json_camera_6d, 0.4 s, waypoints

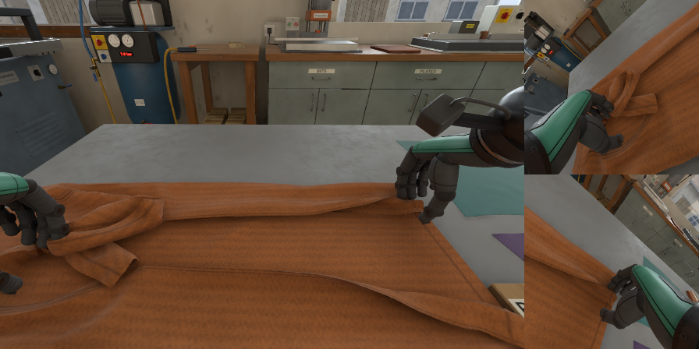R 238 44 369, 0 84 54, 0 -54 84, 40, tips 15 19 124, 21 74 125, 4 74 125, -13 75 122, -28 76 109. L -253 91 261, 0 84 55, 0 55 -84, 41, tips 15 -19 124, 21 -75 125, 4 -74 126, -13 -75 122, -27 -77 109. Base. Head 0 8. Camera 1068, 0 -83 -55
{"right": {"position": [0.238, 0.044, 0.369], "rotation": [-1.000, 0.003, 0.000, -0.002, -0.543, 0.840], "gripper": 0.040, "thumb": [0.015, 0.019, 0.124], "index": [0.021, 0.074, 0.125], "middle": [0.004, 0.074, 0.125], "ring": [-0.013, 0.075, 0.122], "little": [-0.028, 0.076, 0.109]}, "left": {"position": [-0.253, 0.091, 0.261], "rotation": [1.000, 0.004, 0.002, -0.001, 0.547, -0.837], "gripper": 0.041, "thumb": [0.015, -0.019, 0.124], "index": [0.021, -0.075, 0.125], "middle": [0.004, -0.074, 0.126], "ring": [-0.013, -0.075, 0.122], "little": [-0.027, -0.077, 0.109]}, "base": [0.000, 0.000, 0.000], "head": [-0.001, 0.141]}

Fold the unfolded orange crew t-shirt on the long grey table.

{"right": {"position": [0.238, -0.070, 0.256], "rotation": [-1.000, 0.000, 0.003, 0.003, -0.553, 0.833], "gripper": 0.040, "thumb": [0.015, 0.018, 0.125], "index": [0.021, 0.075, 0.125], "middle": [0.004, 0.074, 0.125], "ring": [-0.013, 0.075, 0.122], "little": [-0.028, 0.076, 0.109]}, "left": {"position": [-0.243, -0.022, 0.184], "rotation": [1.000, 0.004, 0.002, -0.001, 0.561, -0.828], "gripper": 0.040, "thumb": [0.015, -0.019, 0.124], "index": [0.021, -0.075, 0.125], "middle": [0.004, -0.075, 0.126], "ring": [-0.013, -0.074, 0.121], "little": [-0.027, -0.077, 0.109]}, "base": [0.000, 0.000, 0.000], "head": [-0.001, 0.143]}
